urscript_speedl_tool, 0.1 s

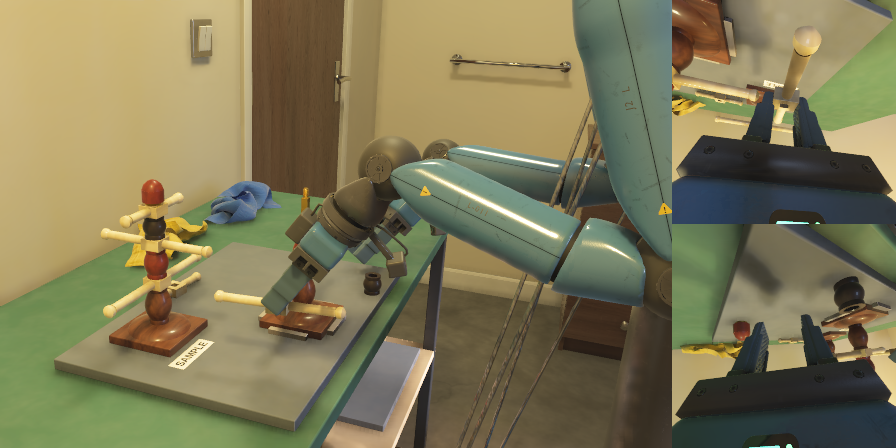R 55 413 1085, -66 70 -25, 35 0 -94, 42. L -58 357 758, -58 81 13, -22 -1 -97, 27. Base. Camera 480, 1 32 95, 100 -4 0

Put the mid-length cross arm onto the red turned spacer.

speedl(in_tool([0.000, 0.000, 0.000, 0.00, 0.00, 0.00]), a=5) # right
rq_move(140) # right
speedl(in_tool([-0.127, -0.150, -0.099, 0.12, 0.02, 0.10]), a=5) # left
rq_move(255) # left
set_base([0.000, 0.000, 0.00])
